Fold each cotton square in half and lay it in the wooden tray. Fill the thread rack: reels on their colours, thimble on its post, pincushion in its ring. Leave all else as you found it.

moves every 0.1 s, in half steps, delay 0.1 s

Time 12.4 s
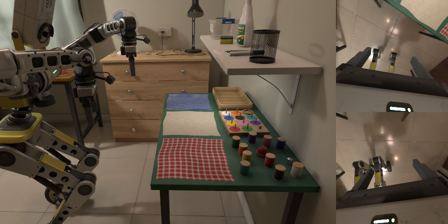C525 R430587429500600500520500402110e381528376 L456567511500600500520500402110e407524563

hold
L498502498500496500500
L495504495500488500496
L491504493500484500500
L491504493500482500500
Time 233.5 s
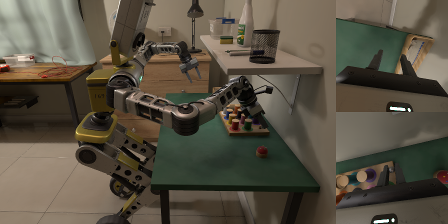C525 R599612452557582497495500400017e514579407 L542599576542591497590458494049e469558629

R502500527e508492513
R501500518
R500500512
hold
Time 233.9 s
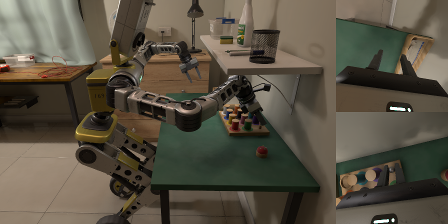C525 R599612456557582497495500400017e516578410 L542599576542591497590458494049e469557629

R500500502
hold
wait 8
R500502500502500500500
R500504500
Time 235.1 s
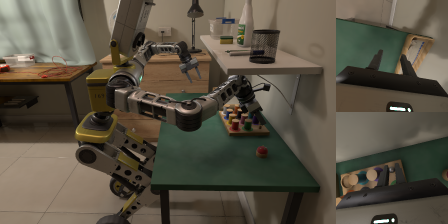C525 R599612456557582497495500400017e516578410 L542599576542591497590458494049e469557629

R498508500
R498510500
R500510500
R502510500
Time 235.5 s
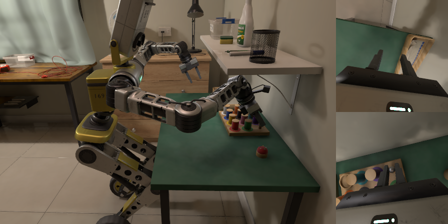C525 R599614456557582497495501400017e515579409 L542599576542591497590458494049e469557629

R500510500
R500510500
R500510500
R500510500
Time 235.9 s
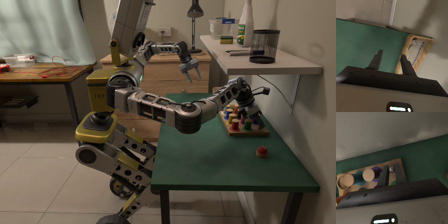C525 R599616456557582497495501400017e515580409 L542599576542591497590458494049e469557629

R500508500
hold
hold
R500500500498500500511
hold
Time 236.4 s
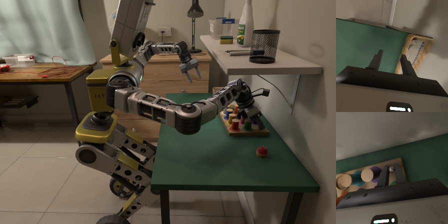C525 R599617456557582497495500400025e515581409 L542599576542591497590458494049e469557629

hold
hold
R498496500
R496488499
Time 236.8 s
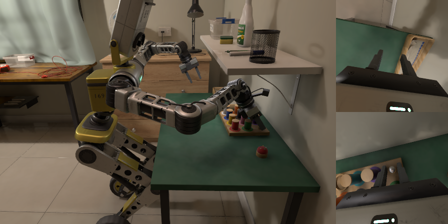C525 R599616456557582497495500400028e515581409 L542599576542591497590458494049e469557629

R492478501
R488472502
R488472500
R492478499
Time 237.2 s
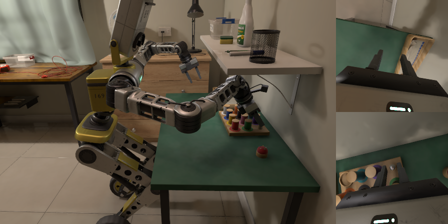C525 R597611456557582497495500400028e515579408 L542599576542591497590458494049e469557629

R494488499
hold
hold
hold
R499502492500500500503
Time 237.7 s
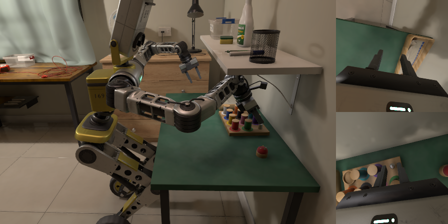C525 R596609456557582497495500400028e515578408 L542599576542591497590458494049e469557629

R497502479500500500509
R494502461
R490502448500500500506
R483502439
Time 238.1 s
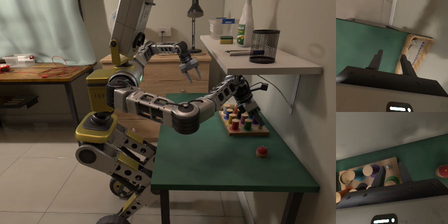C525 R595610450557582497495500400043e511579403 L542599576542591497590458494049e469557629

R479502438500500500506
R473502437e462494456
R471502439500500500504
R471500439
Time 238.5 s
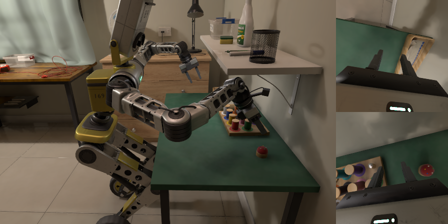C525 R590610436557582497495500400053e502578393 L542599576542591497590458494049e469558629

R473502439
R477502438
R481504438
R488510448
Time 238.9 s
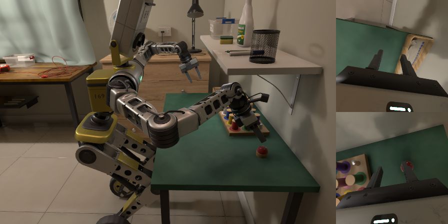C525 R584611423558582497495500400053e492578385 L542599576542591497590458494049e469558629

R494518459
R504524476
R510530489
R512528498
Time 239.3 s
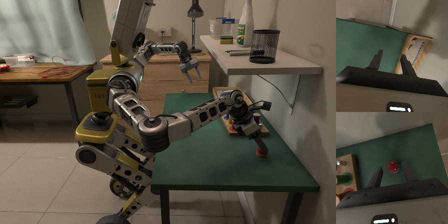C525 R584615416558582497495500400053e490580383 L542599576542591497590458494049e469558629

R508526499
R506518499
R504510499
R502504500
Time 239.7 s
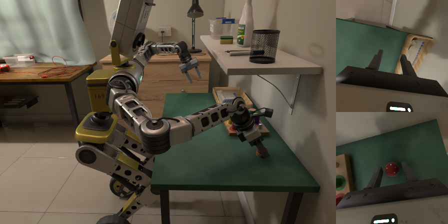C525 R586620415557582497495500400053e490581384 L542599576542591497590458494049e469558629

hold
hold
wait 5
R500500500502500500495
hold
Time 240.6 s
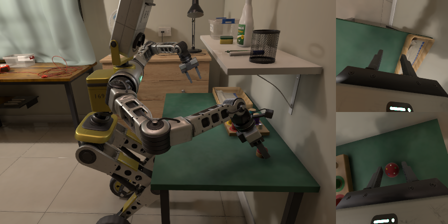C525 R586620415557582497495500400053e490581384 L542599576542591497590458494049e469558629

hold
R500502500500500502495
hold
R500500502500500500495
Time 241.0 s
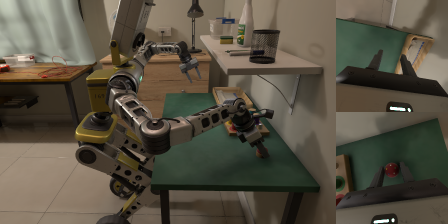C525 R586620415557582497495500400043e491581384 L542599576542591497590458494049e469558629

hold
R500500500500500500495
hold
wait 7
R498492502498500498500
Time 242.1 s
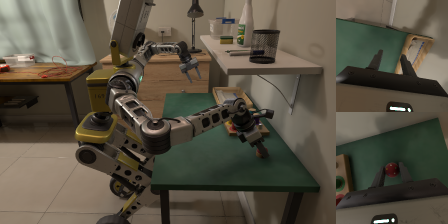C525 R586620415557582497495500400038e491581384 L542599576542591497590458494049e469558629

R497486504
R495474509
R493466517e504484501
R491462531501500496500
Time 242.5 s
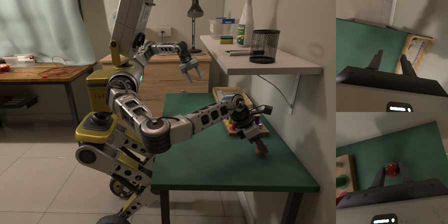C525 R584614418558581497495500400038e491579384 L542599576542591497590458494049e469557629

R491464543499500494500
R493464556499500492500
R494466562499500492500
R494468564499500492500
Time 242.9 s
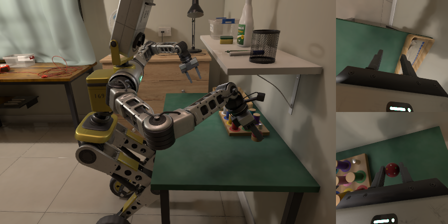C525 R583606431563578496495499400038e494578386 L542599576542591497590458494049e469557629

R496472566501502492500
R499482569501506494500
R505490572501510496500e550494544
R509496574500512498500e553492551
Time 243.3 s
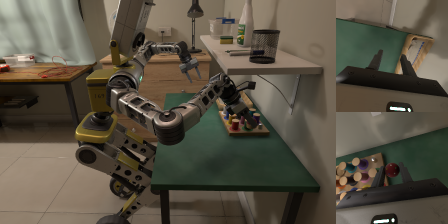C525 R583603446566575493489500401038e503577393 L542599576542591497590458494049e469558629

R509498572500514500500
R511500571500516500500
R516500569500518500500
R518500568500522500500
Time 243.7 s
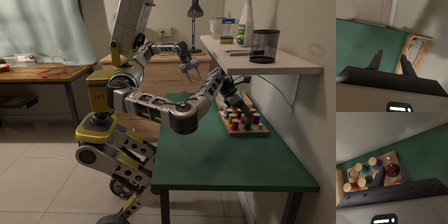C525 R586603462564575484476500403038e514577407 L542599576542591497590458494049e469558629

R520500566500524500500
R520500566500524500500
R522500564500524500500
R522500564500524498500
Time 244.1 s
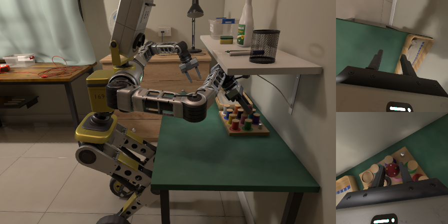C525 R591603474560576474460500408038e523576427 L542599576542591497590458494049e469558629

R522500564500524498500e518482594
R521500562500522500500e511484597
R519500558500520500500e504488594
R521502550500516500500
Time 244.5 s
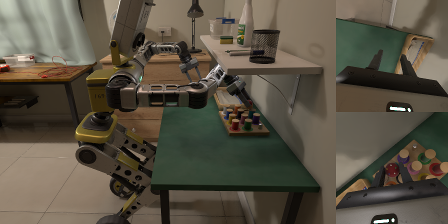C525 R595603488555575464445500417038e526573448 L542599576542591497590458494049e469558629

R520502542502512500500
R515508533502508500500
R511512522504504503500
R506520513503502505500
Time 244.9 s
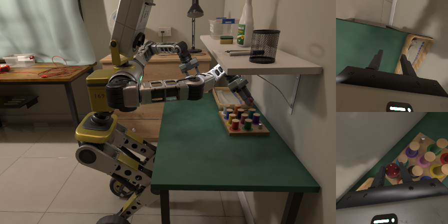C525 R599605495551577461439500421038e524572462 L542599576542591497590458494049e469557629

R501526504505502507500
R500528502505500507500
R498526500505500507500
R498518500505500505500
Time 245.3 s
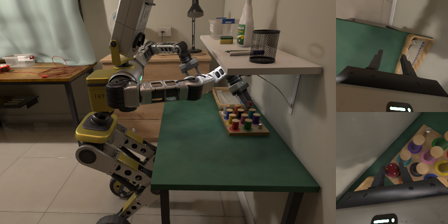C525 R599611496546581464438500421038e524574464 L542599576542591497590458494049e469557629

R500510500504500503500
R500506500
hold
hold
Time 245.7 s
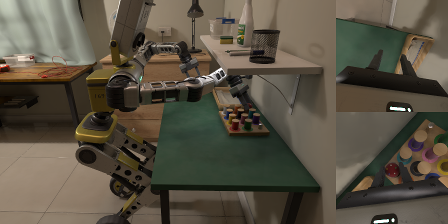C525 R599612496546582465438500421038e524575463 L542599576542591497590458494049e469558629

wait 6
R500500500500500502500
R502500502
hold
R502500502
